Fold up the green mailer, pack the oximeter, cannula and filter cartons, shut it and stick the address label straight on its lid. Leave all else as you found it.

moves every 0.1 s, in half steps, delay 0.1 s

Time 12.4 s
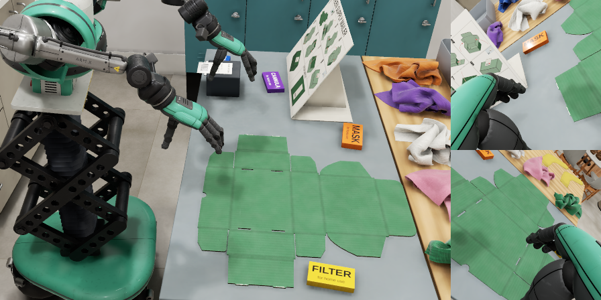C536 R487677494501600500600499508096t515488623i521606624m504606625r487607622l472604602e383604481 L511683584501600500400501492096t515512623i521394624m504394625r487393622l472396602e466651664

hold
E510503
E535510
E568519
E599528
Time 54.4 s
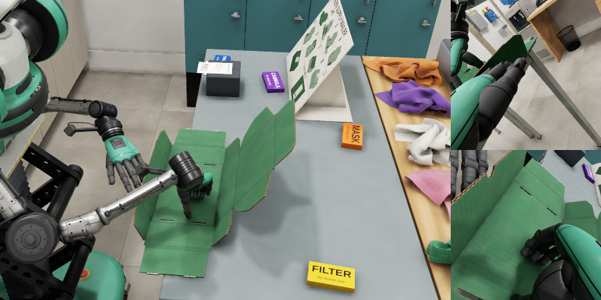C536 R485725496500600501511499599053t510513624i521580626m504580625r487581622l472583610e413693434 L441731518517593468454536581029t555396574i527357597m505347602r483357598l463383592e349706592

Rt505501501 L552460502523508510500r500498498l496494492e617532505
Rt506501501i499503500 L553470508521510510500r500499499l495494491e615522503
Rt507501501 L551482510519510511500l495494491
Ri499502499m499502501 L545488511515510509500l495495492
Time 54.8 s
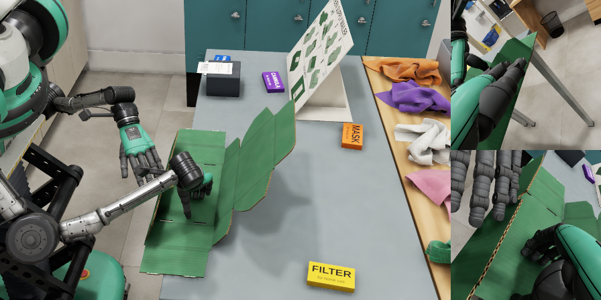C536 R485725496500600501510499599053t510513624i521581626m504580625r487581622l472583610e413693434 L450723519509598483458520589029t555396574i527357597m505347602r483355597l462380589e372712592

Rt508501500 L531494506508506505500r500500501l495496492
Rt509501500 Ll495496492
Rt509502500 Ll498496494
Rt510503500 Lr497500500l501498498
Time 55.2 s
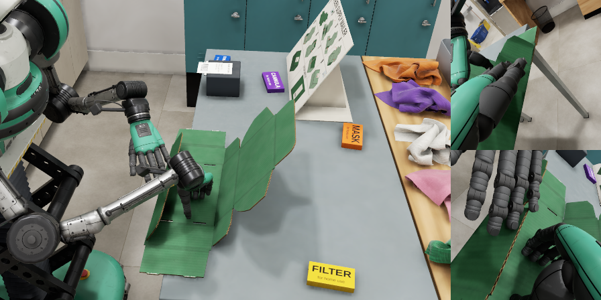C536 R485725496500600501510500600054t511512624i521581625m504580625r487581622l472583610e414693434 L454722520506599487461514591029t555396574i527357597m505347602r484355597l457376584e382713591

Rt511503501 Ll502500500
Ri500500501m499503502
Rt510503501 Lr496500500l501501501
Ll501502502
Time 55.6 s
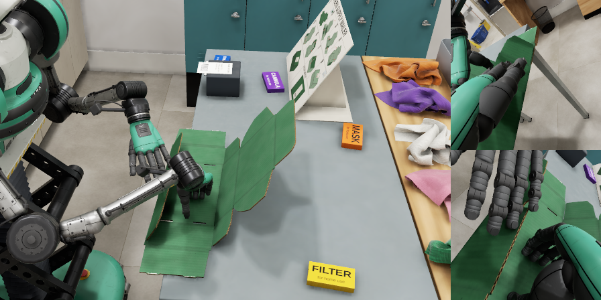C536 R485725496500600501510499599053t516513624i521581625m504580625r487581622l472583610e414693434 L454722520506599487461514591029t555396574i527357597m505347602r484354597l459376583e382713591

hold
Rt505502500 Lr495501499
Rt503502500i500499500 L501504508r495501499
L483512535494500498500r495500498
Rt502502500m498503502 L465520567488498497500r496500498l500500501
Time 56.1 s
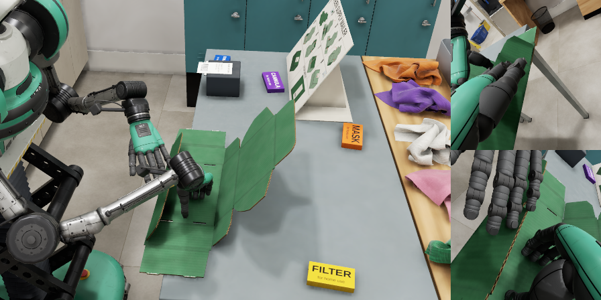C536 R485725496500600501510499599052t519514624i521581626m504580625r487581622l472583610e414693434 L454722521506599487461514591029t555396574i527357597m505347602r483355598l460377585e382713592

Rt501502501i501499500 L461524587488498497500r497499497e398468562
L467524595494498498500r500497495l499501501e410462555
Rt500502501i501498500 L473528596498498500500r502497496e423460548
Rt500501500 L477530596r503497497l498506506e435460543
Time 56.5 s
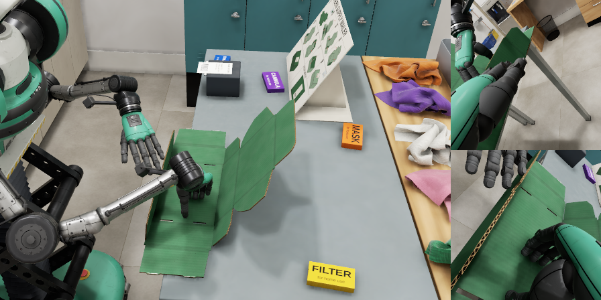C536 R485725496500600501510499599052t518514625i521581626m504580625r487581622l472583610e414693434 L446725536511597479462523590029t555396574i527357597m505347602r479357600l461373580e363707603

Rt499501500 L481528598500498506500r502497497l498508509e448460534
L486522599e458464527
Rt499501500 L492514601r500498497l497511514e472470524
Rt498501500m500503502 L498506600505498510500l497511514e484478523
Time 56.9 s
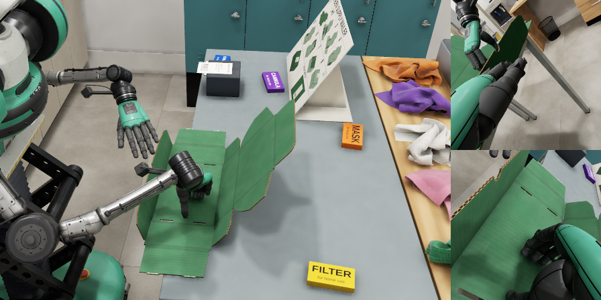C536 R484725496500600501511499599051t517514625i521580626m503580625r487581622l472583610e413693434 L441728556513597477463526589029t555396574i527357597m505347602r482355598l462371576e351698611

L500498600l496511513
Rt497501500 L499496592r500498498l495509510
Ri499500500m500504502 L500496554502498506500r500499498l499499499
Lr500498498l501495495
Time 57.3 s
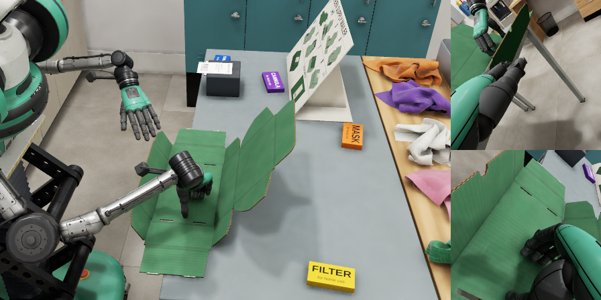C536 R485725496499600501511499599052t518513625i522579625m504580625r487581622l472583610e413693434 L440727576510597479462524590029t555396574i527357597m505347602r482356599l459382590e347694615

Rt496502500 Ll502495495
Rt495502500i499501500 Lr500501500
Lr500501501
Rm501504502
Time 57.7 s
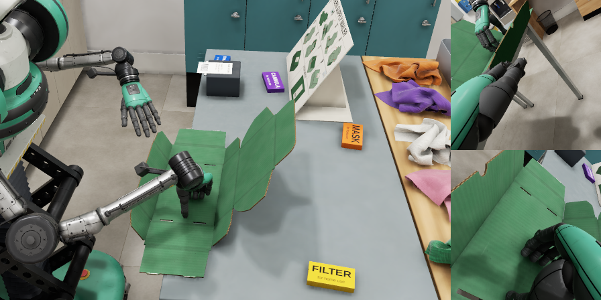C536 R484725496499600501511499599052t517513624i521580625m504580625r487581622l472583610e413693434 L440727579509597479461523589029t555396574i527357597m505347602r482354597l460377586e347693615

Rt494502499m501504501 L506502500
hold
Rt493501500i500501500
Rm501504502
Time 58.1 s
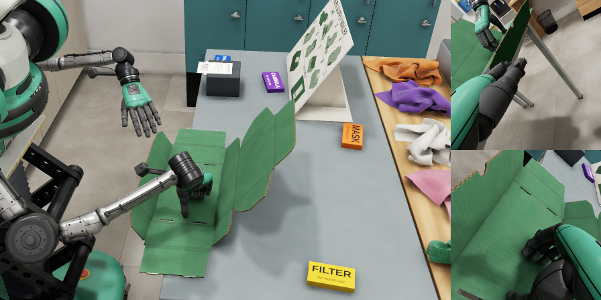C536 R484725496499600501511499599052t517513624i521580625m504580625r487581622l472583610e413693434 L440727579509597480461522589029t555396574i527357597m505347602r482355597l460377586e347694615

Rt492501500
Rt492501500
L514512497
Rt491501500i501500500 L530528494500502502500
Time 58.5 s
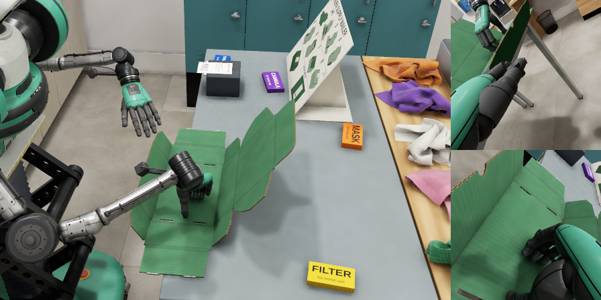C536 R484725496499600501512499599052t517514624i521580625m504581625r487581622l472583610e413693434 L440727579509597480461522589029t555396574i527357597m505347602r482355597l460377586e347694615

L544528497502504502500
L550514500504506502500
Rt490501500 L554494502506510504500
L560476501506514506500
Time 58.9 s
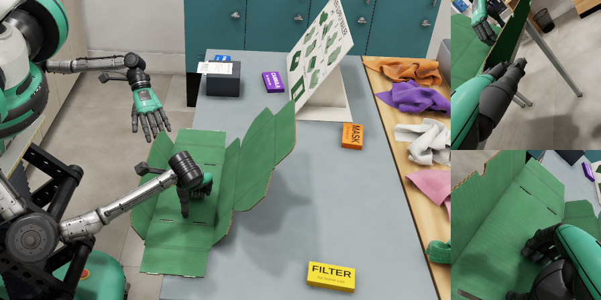C536 R485725496499600501512499599052t517513624i521580625m504580625r487581622l472583610e413693434 L448731578507598481464520591029t555396574i527357597m505347602r483355597l460377586e356696618

Rt489501499 L560468495507516508500
L555466488509516513500
Rt489501499 L548464478510514519500r498499499
L542464473512512523500
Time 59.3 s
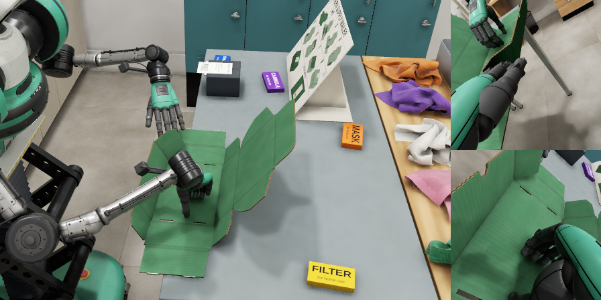C536 R485725496499600501512499599052t513514624i522580625m504580625r487581622l472583610e413693434 L459724577498599487474512596029t555396574i527357597m505347602r484356598l460377586e376695625

Rt494501500i499501500 L539468465514512527500m499501501
Rt497500500 L539470459514510531500m499500501
Rt499500500 L535474453517508533500r501500500
Rt501500501i499501501 L526476450518508531500m499498499
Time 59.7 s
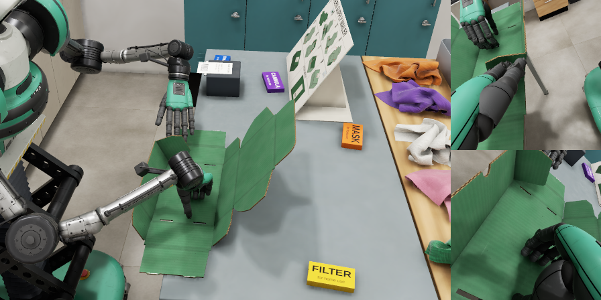C536 R485725496500600501512499599051t509514624i521580625m504580625r487581622l472583610e413693434 L466718571476597498481497598028t555396574i527357597m505350605r482355597l460377586e399692626

Rt502500501 L512482451518510527500m499496496e578484468
Rt503500501 L496492452516508523500m500498498e557480482
Rt504500500m500505502 L481506455511510515500r500501500e532482496
Rt505500500 L469520458505512508500i500499498m500499498e510496497
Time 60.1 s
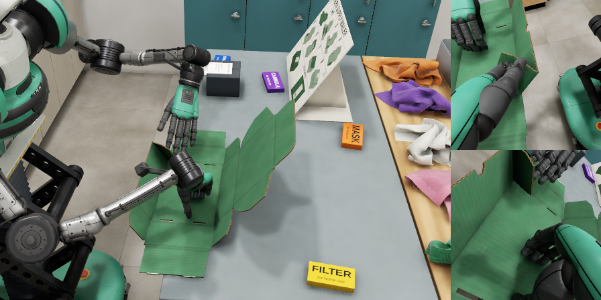C536 R485725496500600501511499599051t509514624i521580626m504580625r487581622l472583610e413693434 L465715561459590513489481598030t555396574i527357598m504346602r483355597l460377586e416689619

Rt506499501 L474520470500510502500e498504498
Rt507499501i499501500 L487512487i500499499m500500499
Rt508499501 L500504498i501500500m500501501
Rt509499501m499505502
